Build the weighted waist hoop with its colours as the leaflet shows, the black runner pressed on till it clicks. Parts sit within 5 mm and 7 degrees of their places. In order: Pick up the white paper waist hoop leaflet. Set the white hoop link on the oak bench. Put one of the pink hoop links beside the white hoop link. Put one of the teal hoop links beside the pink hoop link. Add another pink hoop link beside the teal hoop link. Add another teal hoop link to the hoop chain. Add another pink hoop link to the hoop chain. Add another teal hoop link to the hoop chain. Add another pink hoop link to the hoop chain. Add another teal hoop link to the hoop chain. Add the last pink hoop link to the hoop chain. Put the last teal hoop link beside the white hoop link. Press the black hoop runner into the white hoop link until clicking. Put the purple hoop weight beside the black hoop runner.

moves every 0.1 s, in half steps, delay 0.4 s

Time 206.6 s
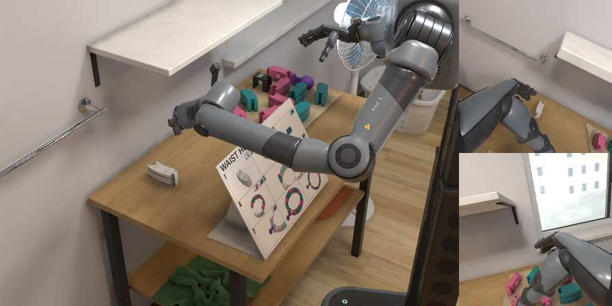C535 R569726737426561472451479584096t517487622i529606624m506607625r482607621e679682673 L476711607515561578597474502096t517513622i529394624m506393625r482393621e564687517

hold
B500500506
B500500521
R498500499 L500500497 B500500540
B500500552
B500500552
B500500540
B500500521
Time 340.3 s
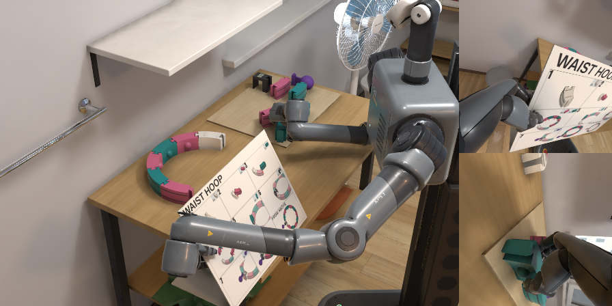C535 R546787716538570560416500554041t517517624i526575625m506575625r485576621e635771678 L486761527566550556574449456000t517461624i524448625m506447624r487446621e560731502

Rt501513498i499492498m500497499r501493500
Rt502526493i499486496m500494497
Rt503535489i499481494m500490496
R501488501t504533489
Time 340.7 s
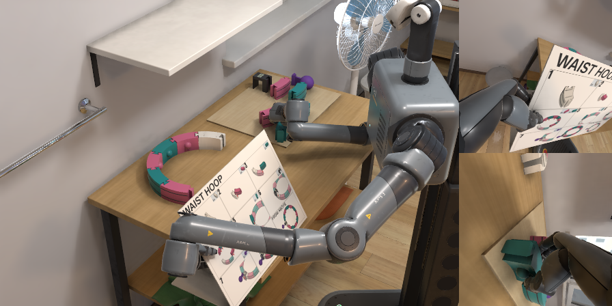C535 R546787716538570560416500554035t517518624i526570625m506570625r485569621e635771678 L486761527566550556574449456000t517461624i524448625m506447624r487446621e560731502

R501468501t504533489i498479493m500487496r500497500
R500444500t505533489r500494498
R499424499
R478428494500494500500
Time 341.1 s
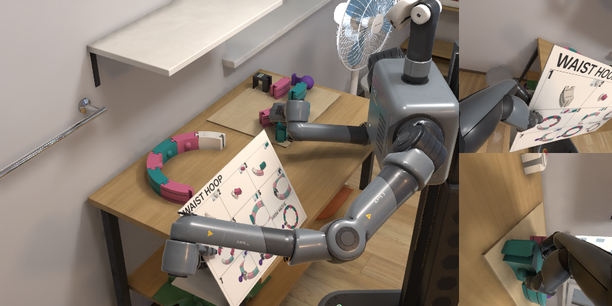C535 R547786716538570560416500554032t516522623i526570625m506570625r486565621e635771678 L486761527566550556574449456000t517461624i524448625m506447624r487446621e560731502

R441450485500486500500e432506524
R416470475500478497500
R406482468501474499500
R408486461500472500500
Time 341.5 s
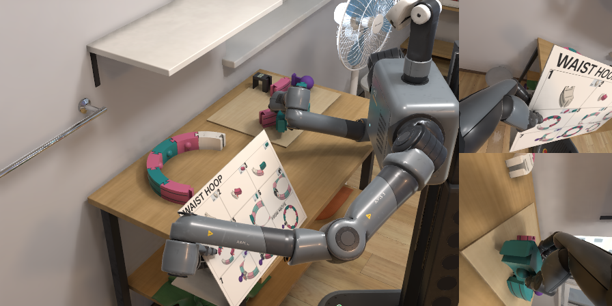C535 R544772715537570561415499552031t516521623i526569625m506570625r486563621e628773680 L486761527566550556574449456000t517461624i524448625m506447624r487446621e560731502

R410488456499470501500
R413490453499470501500
R415492449499468501500
R416494444499466501500 Li498521490r499503499
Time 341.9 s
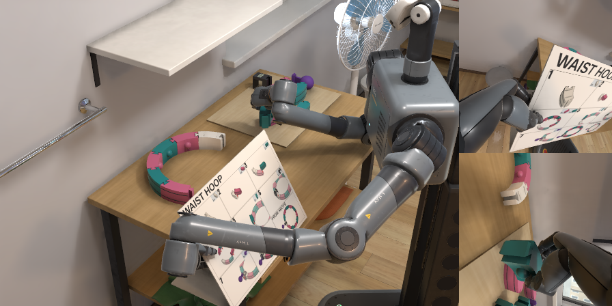C535 R527768710528569567408500539031t516521623i526569625m506570625r486563621e615773683 L486761527566550556574449456000t517461624i524448625m506447624r487446621e560731502

R422494442500466503500
R435496438500466503500
R452498435499464501500
R465496437500462500500
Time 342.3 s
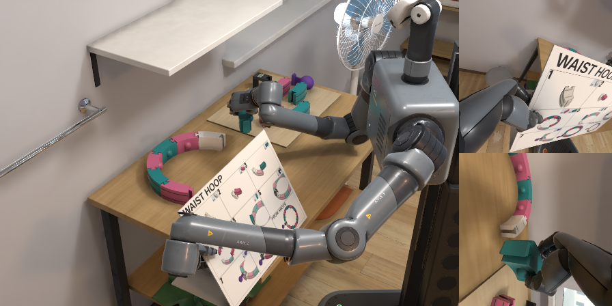C535 R505765697510570571401501513031t516521623i526569625m506570625r486563621e599772682 L486761527566550556574449456000t517461624i524448625m506447624r487446621e560731502

R469496438500462500500e494494508
R473498440499464501500e496494510
R476500443499464501500
R480500444499464501500
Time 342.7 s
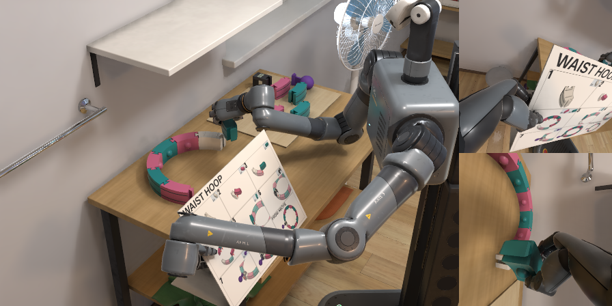C535 R493764684490569571401500486031t516521623i526569625m506570625r486563621e593771681 L486761527566550556574449456000t517461624i524448625m506447624r487446621e560731502

R481500446497464500500
R484500449499464499500
R487500449500464500500
R490500452499464501500
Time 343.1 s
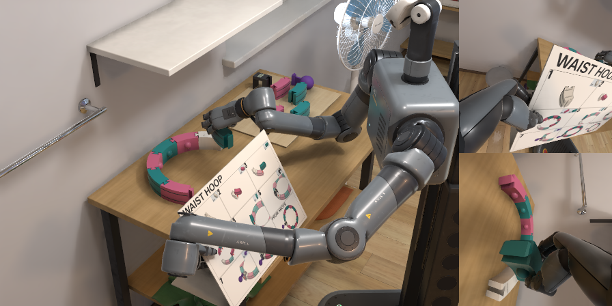C535 R486764670471569566408500460031t516521623i526569625m506570625r486563621e592770683 L486761527566550556574449456000t517461624i524448625m506447624r487446621e560730502

R493502455499464501500
R497502459499464501500
R499504462500464500500
R499504465500464500500
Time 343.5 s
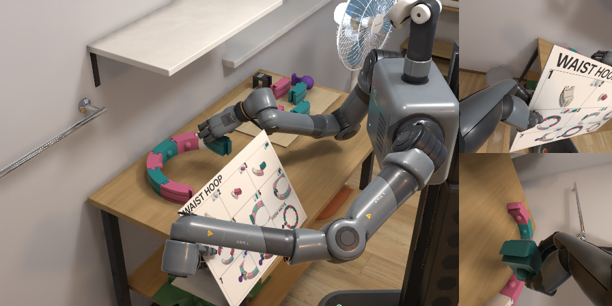C535 R483765659455570556423500437031t516521623i526569625m506570625r486563621e591769685 L486761527566550556574449456000t517461624i524448625m506447624r487446621e560730502

R501504466499464499500
R505504468499464499500
R508506468499464501500
R497508465499464501500
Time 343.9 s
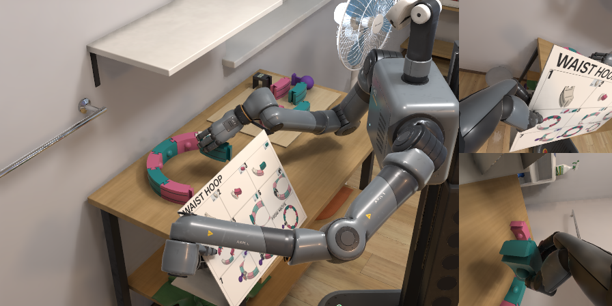C535 R482766650442569543440500420031t516521623i526569625m506570625r486563621e592767688 L486761527566550556574449456000t517461624i524448625m506447624r487446621e560730502

R476510457499464499500
R463512450499464499500
R462514443500466500500e446482493
R472516441500470500500
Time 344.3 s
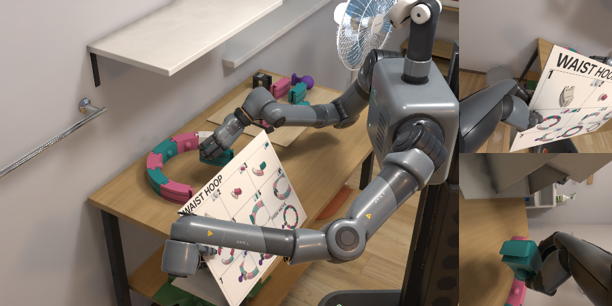C535 R482767641432569524467500406031t516521623i526569625m506570625r486563621e591763696 L486761527566550556574449456000t517461624i524448625m506447624r487446621e560730502

R487514446500478500500
R498514460500484500500
R503514475499490499500
R503512486499494499500
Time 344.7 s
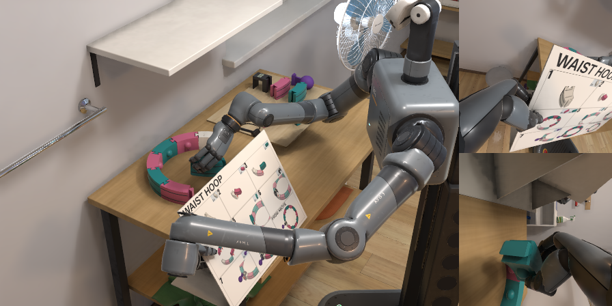C535 R474771628429570506492500400031t516521623i526569625m506570625r486563621e580759695 L486761527566550556574449456000t517461624i524448625m506447624r487446621e560731502

hold
R501500499t506534488m500489496r500497499
hold
hold
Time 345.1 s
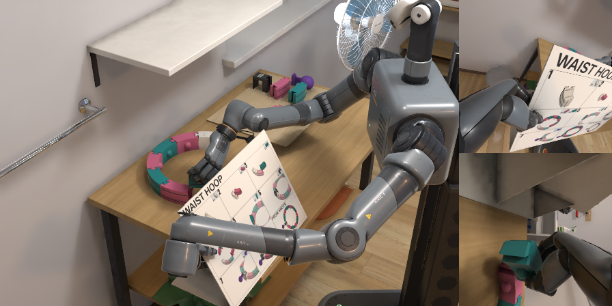C535 R474774622429570500500500400031t516521623i526569625m506570625r486563621e577759693 L486761527566550556574449456000t517461624i524448625m506447624r487446621e560731502

hold
R500500500
R497500497499502496500
R496502496499504493500
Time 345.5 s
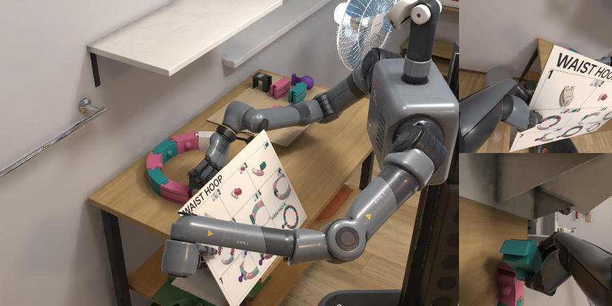C535 R474774621429570500501500400031t518521623i526569625m506569624r486562621e578759693 L486761527566550556574449456000t517461624i524448625m506447624r487446621e560731502

R494502497499504493500
R496504498t503534489
R499506499500502497500
R501510499
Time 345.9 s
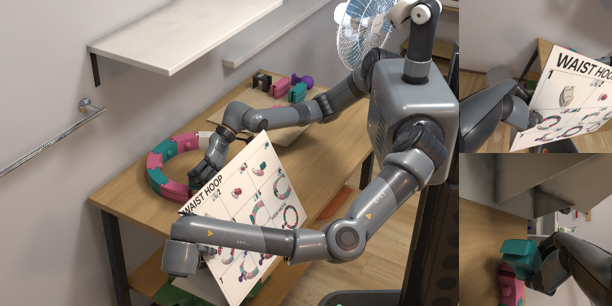C535 R473774621430572500499499400031t518521623i526569625m506569624r486562621e576759692 L486761527566550556574449456000t517461624i524448625m506447624r487446621e560731502

R501510501
R501510501
R501510501
R500510500
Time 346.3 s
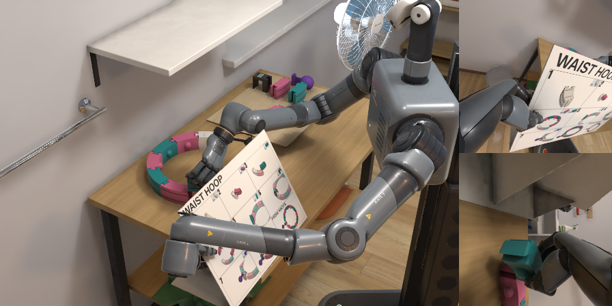C535 R473776620432574501497499400031t517521624i526569625m506569624r486562621e576759691 L486761527566550556574449456000t517461624i524448625m506447624r487446621e560731502

R500510500
R501510499
R503510500
R501510501
